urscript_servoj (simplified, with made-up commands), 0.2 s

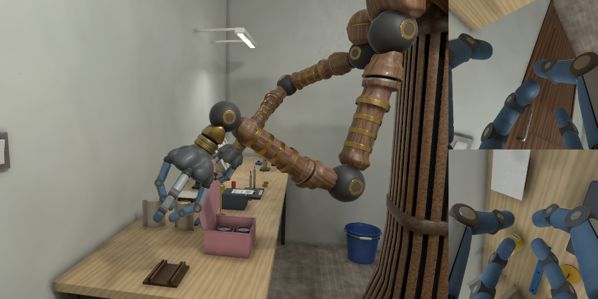R joints 45 78 -126 108 20 -64 -49, 728 -228 153, 63 -11 -77, -60 56 -57, 39, tips 0 -29 179, 29 0 179, 0 30 179, -30 0 179. L joints 31 12 -2 113 0 -89 -13, 662 557 239, 51 28 -82, -81 -17 -56, 0, tips 0 33 179, 65 0 179, 0 13 156, -85 0 179. Torso joints 525. Base. Camera 321 1361 514, 22 -97 -14, -97 -22 0
right: servoj([0.7908, 1.3634, -2.1951, 1.8855, 0.3504, -1.1163, -0.8523])
right: rq_move(204)
right: set_thumb([0.000, -0.029, 0.179])
right: set_index([0.029, 0.000, 0.179])
right: set_middle([0.000, 0.030, 0.179])
right: set_ring([-0.030, 0.000, 0.179])
left: servoj([0.5336, 0.2038, -0.0348, 1.9659, 0.0070, -1.5524, -0.2335])
left: rq_move(255)
left: set_thumb([0.000, 0.033, 0.179])
left: set_index([0.065, 0.000, 0.179])
left: set_middle([0.000, 0.013, 0.156])
left: set_ring([-0.085, 0.000, 0.179])
set_torso([0.525])
set_base([0.000, 0.000, 0.0000])

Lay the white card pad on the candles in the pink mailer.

right: servoj([0.8551, 1.3124, -2.1928, 1.7750, 0.2654, -0.9511, -0.8291])
right: set_thumb([0.000, -0.030, 0.179])
right: set_ring([-0.029, 0.000, 0.178])
left: rq_move(254)
left: set_middle([0.000, 0.013, 0.157])
left: set_ring([-0.084, 0.000, 0.179])
set_base([0.000, 0.000, -0.0002])
